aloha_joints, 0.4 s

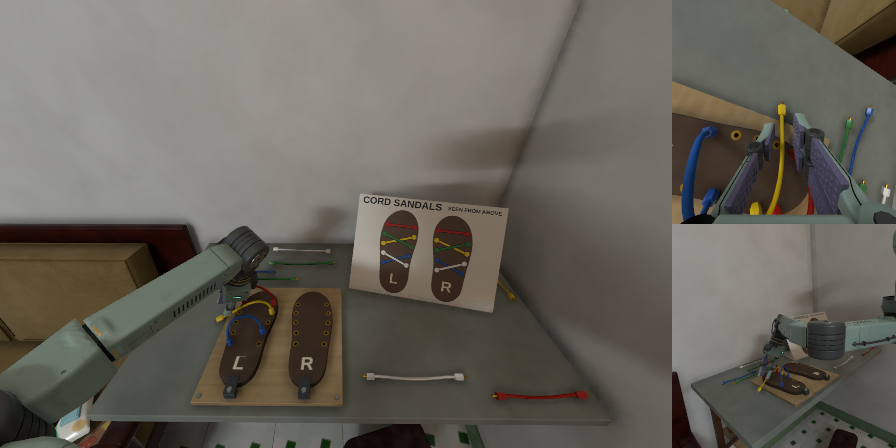R joints -85 94 90 113 113 94 -144, 661 320 75, 13 43 -89, 87 38 31, 23. Torso joints 618. Base. Camera 245 6 608, 84 6 -54, 7 -100 0
[-1.477, 1.634, 1.565, 1.971, 1.969, 1.639, -2.515, 0.19, 0.618, 0.000, 0.000, 0.000]

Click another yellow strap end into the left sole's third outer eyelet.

[-1.512, 1.604, 1.610, 1.937, 2.017, 1.582, -2.466, 0.19, 0.618, 0.000, 0.000, 0.000]
